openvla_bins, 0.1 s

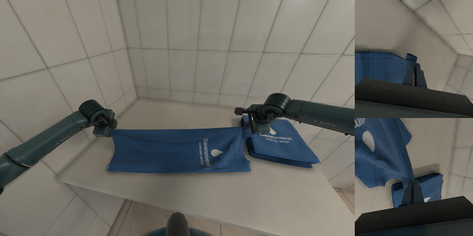R 322 42 584, 8 39 92, 3 -92 39, 3. L -319 57 612, -18 38 91, 4 -92 40, 4. Base. Head 0 36. Camera 1346, 0 -81 -59

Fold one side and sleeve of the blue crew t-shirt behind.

127 129 130 127 128 128 4 128 128 130 127 128 128 2 128 128 128 128 128
